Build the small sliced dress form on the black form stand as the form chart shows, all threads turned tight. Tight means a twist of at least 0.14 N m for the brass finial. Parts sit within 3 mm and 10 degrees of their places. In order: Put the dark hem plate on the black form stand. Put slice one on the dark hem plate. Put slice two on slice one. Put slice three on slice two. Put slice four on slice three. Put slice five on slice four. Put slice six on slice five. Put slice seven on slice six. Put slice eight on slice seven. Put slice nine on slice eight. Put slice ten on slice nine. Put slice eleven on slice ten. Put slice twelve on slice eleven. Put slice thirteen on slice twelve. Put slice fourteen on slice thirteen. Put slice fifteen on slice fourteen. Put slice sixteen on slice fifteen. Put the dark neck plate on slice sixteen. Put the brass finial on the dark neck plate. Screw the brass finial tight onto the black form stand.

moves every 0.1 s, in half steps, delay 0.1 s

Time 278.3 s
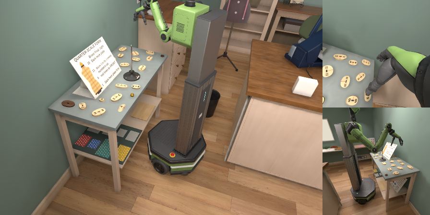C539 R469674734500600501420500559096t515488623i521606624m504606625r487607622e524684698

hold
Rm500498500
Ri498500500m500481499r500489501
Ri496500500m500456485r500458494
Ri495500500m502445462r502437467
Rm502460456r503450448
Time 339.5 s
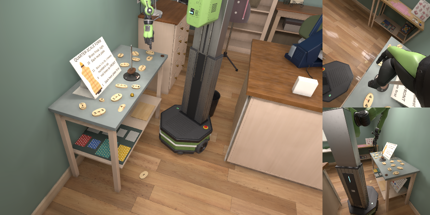C539 R496683653518596523485526405043t515507625i515587626m506543575r490540566e469566691

R500500500500500500500
hold
hold
R491496496493508502500t500495500i500505500
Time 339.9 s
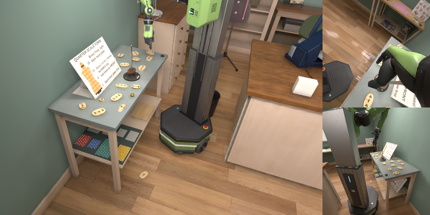C539 R496683653517596523485526405043t515507625i515587626m506543575r490540566e469566691

R478494491487516501500t500494500i500506500
R464492488481524504500
R456490487478528507500
R449488487476530508500
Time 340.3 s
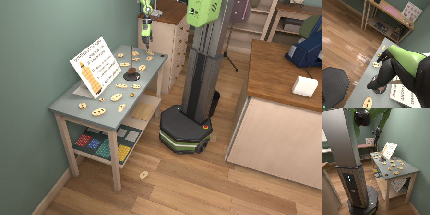C539 R489682651518598509470514406052t515501625i515593626m506543575r490540566e468570704

R447486488476532508500
R445486493478532507500
R445486498478534507500
R442486499477534508500
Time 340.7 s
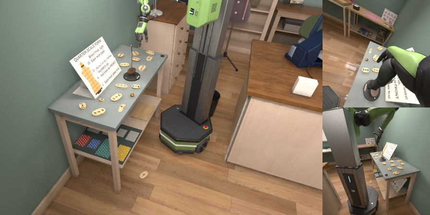C539 R478679648513599489449497414052t515501625i515593626m506543575r490540566e469579723

R441486503479534509500
R441488507480534507500
R442488512481534505500
R441490514481534505500
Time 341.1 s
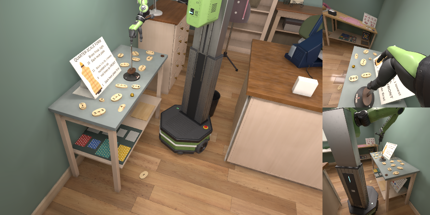C539 R465677649503596472430482431052t515501625i515593626m506543575r490540566e473590738

R441492518483536506500
R443494521483536506500
R444496523483536504500
R445498526483538504500
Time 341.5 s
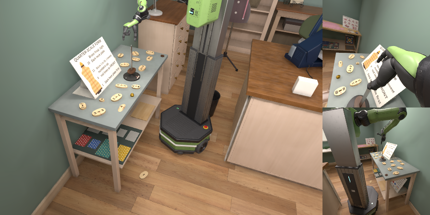C539 R453675652491592461416472454052t515501625i515593626m506543575r490540566e479604748

R448502529484538502500
R452506531487538501500
R453508533487538501500e534578522
R455512534487538499500e540586518
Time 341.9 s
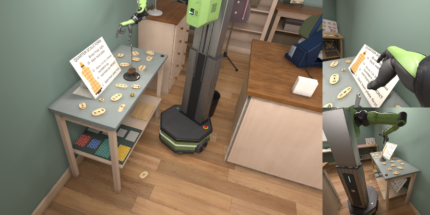C539 R442676658479587456407468481052t515501625i515593626m506543575r490540566e485619754

R457516535488538498500
R461520534488538498500
R462524532487538495500
R468530528488538493500
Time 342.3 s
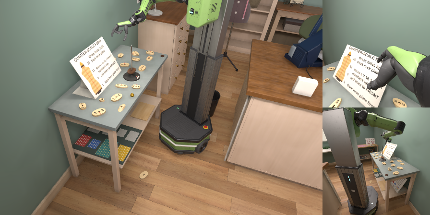C539 R433680666469584455405470510052t515501625i515593626m506543575r490540566e493636755

R470534527490538492500
R473536524491536490500
R477540521490536487500
R483544517491536486500
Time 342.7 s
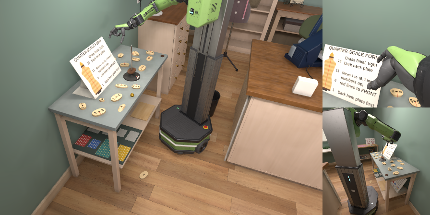C539 R427688671464583458409479536052t515501625i515593626m506543575r490540566e500652749

R487548512492536482500
R490548505493534480500
R494550498493532478500
R498542493495526481500
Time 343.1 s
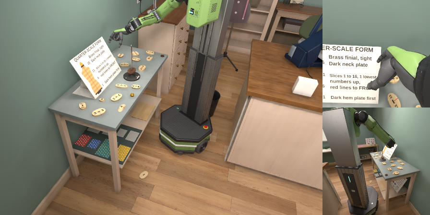C539 R425699672466586462419494558052t515501625i515593626m506543575r490540566e504667737

R501530492497518486500
R501514496498510493500
hold
R500500500500500500500
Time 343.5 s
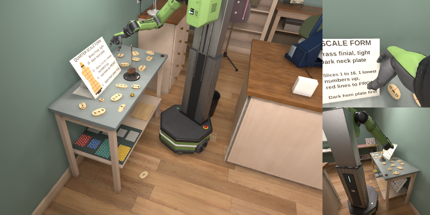C539 R425703671469587463424501565052t515501625i515593626m506543575r490540566e505671732

R500500500
hold
B500500504
B500500511
B500500521
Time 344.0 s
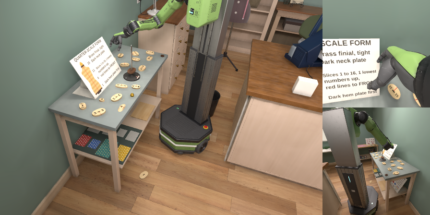C539 R425703670469587463424501565052t515501625i515593626m506543575r490540566e504671731

B500500530
B500500538
R501498496 B500500545
B500500552
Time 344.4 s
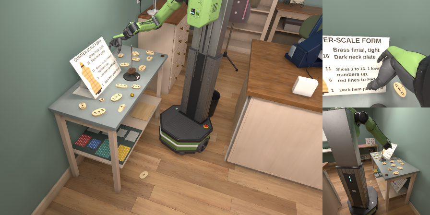C539 R427703656473587460418501557052t515501625i515593626m506543575r490540566e499671722

R501500498 B500500559
B500500565
R501500498 B500500570
B500500575
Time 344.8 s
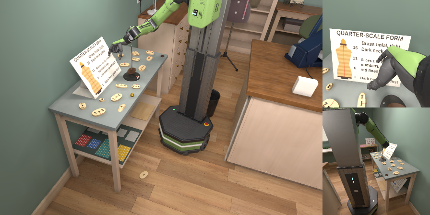C539 R433703628480587456409501542052t515501625i515593626m506543575r490540566e492671705

B500500579
R501500498 B500500583
B500500585
B500500587
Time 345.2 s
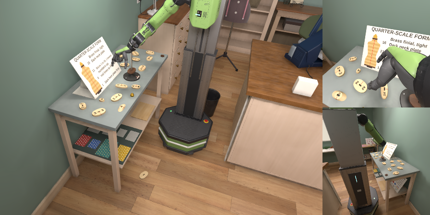C539 R448703594491587452402501521052t515501625i515593626m506543575r490540566e488671682

B500500588
B500500588
B500500586
B500500584
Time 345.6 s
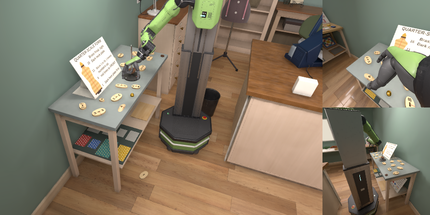C539 R473703562503588452400501495052t515501625i515593626m506543575r490540566e490671657

B500500582
B500500578
B500500574
B500500568
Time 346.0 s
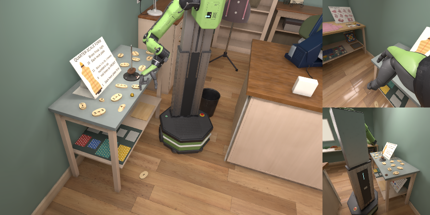C539 R503703539514588454404501473052t515501625i515593626m506543575r490540566e497671636

B500500562
B500500556
R499500502 B500500549
B500500541
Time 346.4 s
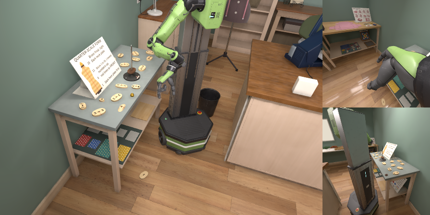C539 R528703526522588457410501456052t515501625i515593626m506543575r490540566e505671621

B500500533
B500500526
R499500502 B500500518
R497500501
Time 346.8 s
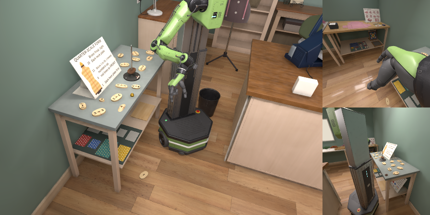C539 R542703521526588459414501448052t515501625i515593626m506543575r490540566e509671615

hold
hold
hold
hold
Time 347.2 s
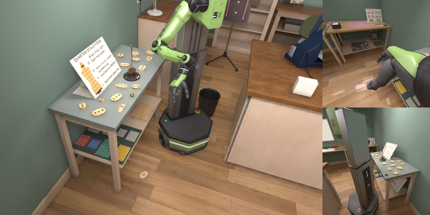C539 R543703521526587459415500448052t515501625i515593626m506543575r490540566e509671615

hold
hold
R500504500
R500510500e500510500
R500518500e500520500
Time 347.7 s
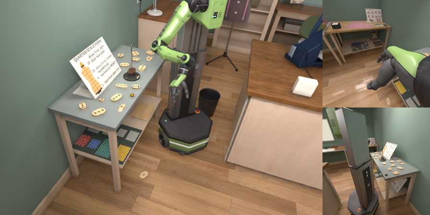C539 R543703521526587459415501448052t515501625i515593626m506543575r490540566e509671615

R502524501e500528500
R502530501e500532500
R500538500e500538500
R500544500e500542500
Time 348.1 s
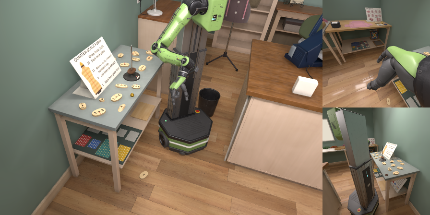C539 R543709521526587459415501448052t515501625i515593626m506543575r490540566e509678615

R500550500e502546501
R502554501e501548503
R502554501e501548503
R502550501e502548501
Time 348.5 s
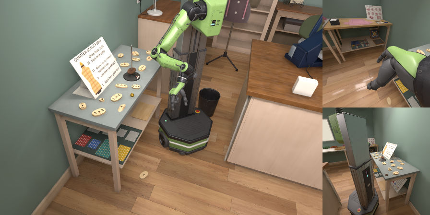C539 R543720521526587459415501447052t515501625i515593626m506543575r490540566e509688615

R500548500e502548501
R500548500e502546501
R500548500e500546500
R502546501e500546500
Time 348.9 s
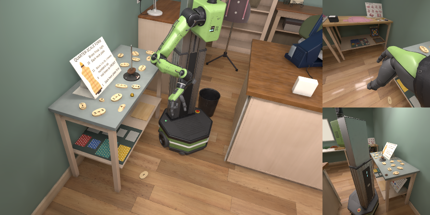C539 R542730521526587459415501447052t515501625i515593626m506543575r490540566e509698616

R502548501e502548501
R502550501e502548501
R502550501e502548501
R500546500e500546500
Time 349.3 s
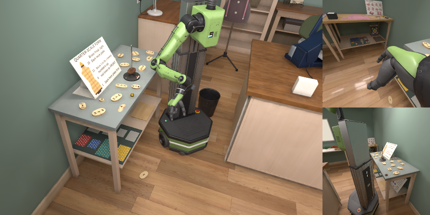C539 R543740521526587459415501447052t515501625i515593626m506543575r490540566e509708616

R500546500e500546500
R500546500e500546500
R502548501e502548501
R502550501e502548501
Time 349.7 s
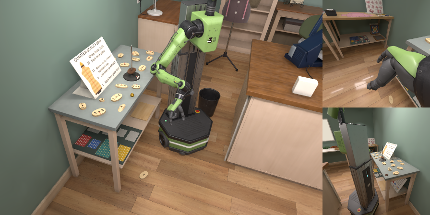C539 R542750521526587459415501447052t515501625i515593626m506543575r490540566e509718616

R502546501e502546501
R500546500e500546500
R501548498e500546500
R501550498e502548501
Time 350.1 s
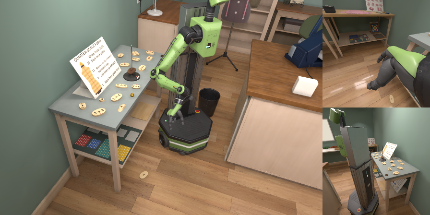C539 R542760521526587459415501447052t515501625i515593626m506543575r490540566e509728615

R502548501e502548501
R502546501e500546500
R502548501e500546500
R500550500e500548500
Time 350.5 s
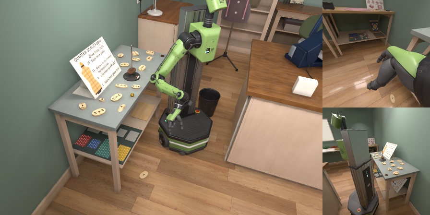C539 R543770521526587459415501447052t515501625i515593626m506543575r490540566e510738615

R500548500e500546500
R500548500e500546500
R502548501e500548500
R502548501e500548500
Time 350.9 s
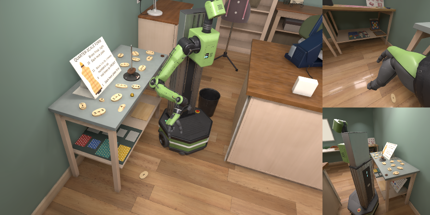C539 R542780521526587459415501447052t515501625i515593626m506543575r490540566e509748615

R502548501e500548500
R500548500e500546500
R500548500e500546500
R500546500e500546500
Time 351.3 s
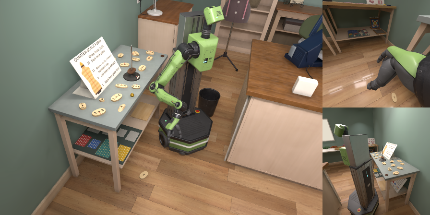C539 R543790521526587459415501447052t515501625i515593626m506543575r490540566e509758615

R502544501e500546500
R502540501e501546498
R500534500e499542497
R500528500e499532497
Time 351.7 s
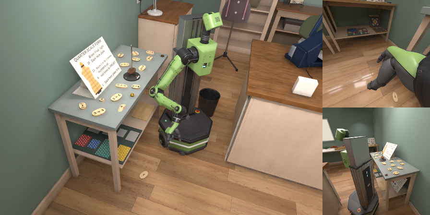C539 R543799521526588459415501448052t515501625i515593626m506543575r490540566e509767615

R500520500e500522500
R500514500e500514500
R500508500e500508500
hold
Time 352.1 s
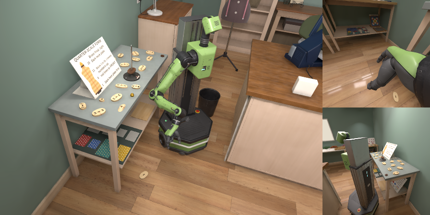C539 R543802521526587459415500448052t515501625i515593626m506543575r490540566e509771615

hold
hold
R500504500
R500510500e500510500
R500518500e500518500
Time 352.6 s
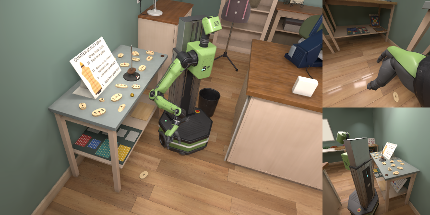C539 R543803521526587459415501448052t515501625i515593626m506543575r490540566e509771615

R500526500e500528500
R500532500e500534500
R500540500e500540500
R500548500e502544501
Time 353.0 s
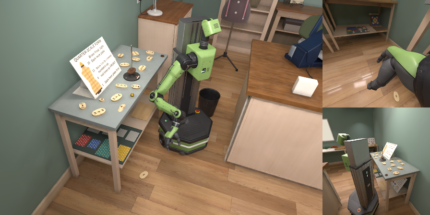C539 R543809521526587459415500448052t515501625i515593626m506543575r490540566e509778615

R500556500e501548503
R502556501e501550503
R502552501e502548501
R502548501e502548501
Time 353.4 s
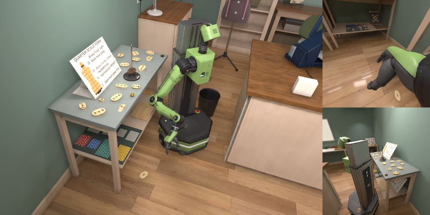C539 R543820521526587459415501447052t515501625i515593626m506543575r490540566e509788616

R500546500e500546500
R500548500e500546500
R500548500e500546500
R502548501e502548501
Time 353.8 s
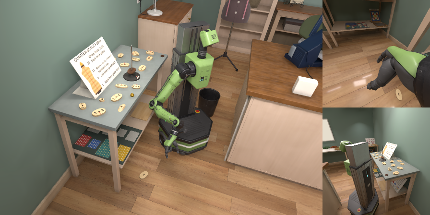C539 R543830521526587459415501447052t515501625i515593626m506543575r490540566e509798615

R502548501e502548501
R502548501e502546501
R500548500e500546500
R500548500e500546500
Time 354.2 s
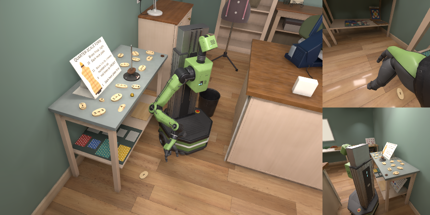C539 R543840521526587459415501447052t515501625i515593626m506543575r490540566e509808616

R500548500e500546500
R500550500e502548501
R500548500e502548501
R502548501e502548501
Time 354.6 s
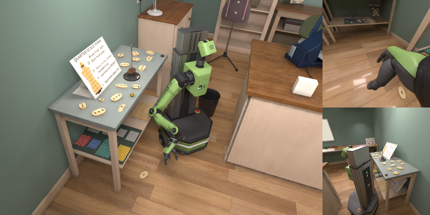C539 R542850521526588459415501447052t515501625i515593626m506543575r490540566e509818616

R502546501e500546500
R502548501e502546501
R500546500e500546500
R500548500e500546500
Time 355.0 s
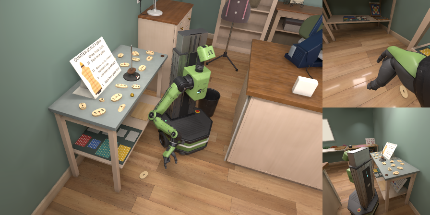C539 R543860521526587459415501447052t515501625i515593626m506543575r490540566e509828616

R500548500e502546501
R500548500e502548501
R502548501e502548501
R503546499e500548500
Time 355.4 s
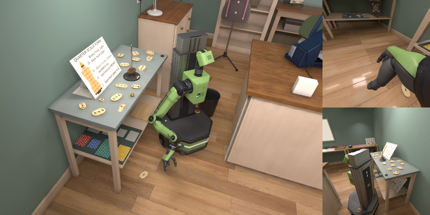C539 R543870521526588459415501447052t515501625i515593626m506543575r490540566e509838616

R501546498e501546498
R500540500e499546497
R500534500e499540497
R500524500e499530497
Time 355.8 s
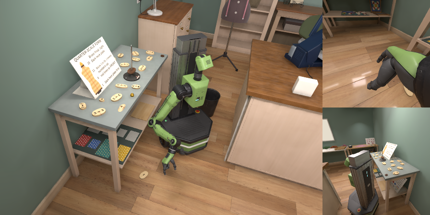C539 R543879521526587459415501448052t515501625i515593626m506543575r490540566e509847615

R500516500e500518500
R500508500e500508500
R500504500
hold
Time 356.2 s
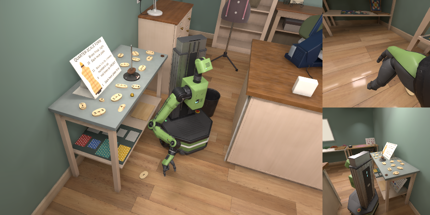C539 R543882521526587459415500448052t515501625i515593626m506543575r490540566e509850615

hold
R486518503503508499500
R472534506508518497500
R457550511510528495500
R449558515512532496500
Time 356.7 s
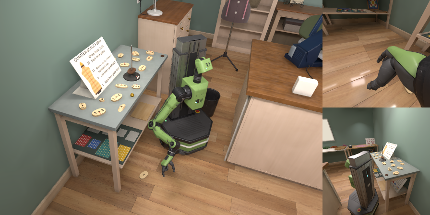C539 R539886522524588460411503455052t515501625i515593626m506543575r490540566e510850615

R445564519512536496500
R447562520512536496500
R446558522511538498500
R445556526511538500500
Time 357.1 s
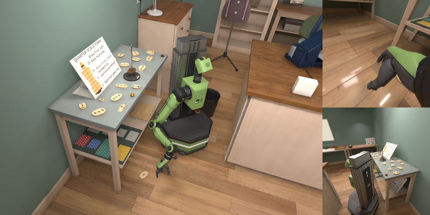C539 R528899526516591462403509479052t515501625i515593626m506543575r490540566e512852616

R448556529511538500500
R449556532508536501500
R450554534508536501500
R451550537507538503500
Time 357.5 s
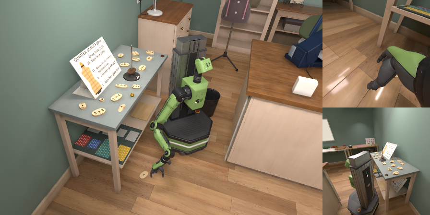C539 R517911532507594465401510506052t515501625i515593626m506543575r490540566e514853616

R452548539509538504500
R454548542507538505500
R457546545507538505500
R460544547506536507500
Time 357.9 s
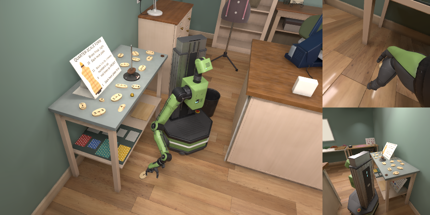C539 R507922540496595470406506533052t515501625i515593626m506543575r490540566e517855615

R461542549508536507500
R463540552507536509500
R466538555507538509500
R470536555506536511500
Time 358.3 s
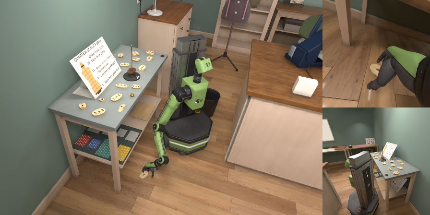C539 R498930551484596477418499557052t515501625i515593626m506543575r490540566e520856614

R477528547505528508500
R484520535503520508500
R491510518
R497504507501504503500
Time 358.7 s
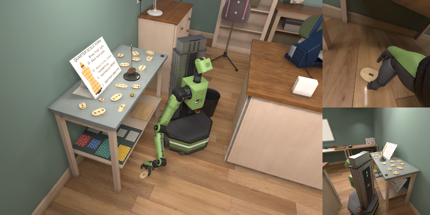C539 R494936560475595484430493571052t515501625i515593626m506543575r490540566e522857613

hold
hold
R501504498501496498500
R499510497499494497500
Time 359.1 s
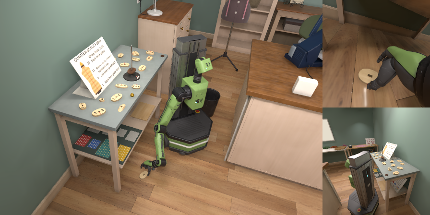C539 R494936560474595485430493571052t515501625i515593626m506543575r490540566e522857613

R496520499498494495500
R496528499498494495500
R495528496498496495500
R495526496498498495500
